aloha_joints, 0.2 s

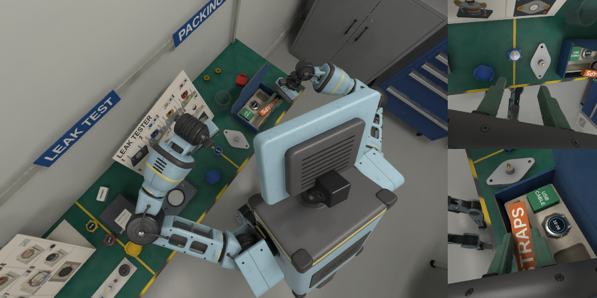R joints 111 55 -73 99 -62 75 -59, 513 -193 93, -10 64 -76, 99 15 0, 27. L joints 138 45 -75 105 -66 96 75, 474 163 241, 1 -28 -96, 15 -95 28, 49. Torso joints 316. Base. Camera 272 278 1003, 18 -18 -97, -52 -85 6
[2.402, 0.781, -1.310, 1.830, -1.151, 1.676, 1.312, 0.44, 1.933, 0.968, -1.275, 1.734, -1.085, 1.316, -1.022, 0.24, 0.316, 0.000, 0.000, 0.000]

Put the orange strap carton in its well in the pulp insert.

[2.377, 0.913, -1.299, 1.816, -1.099, 1.704, 1.135, 0.44, 1.922, 0.894, -1.285, 1.713, -1.080, 1.355, -1.095, 0.22, 0.318, 0.000, 0.000, 0.000]
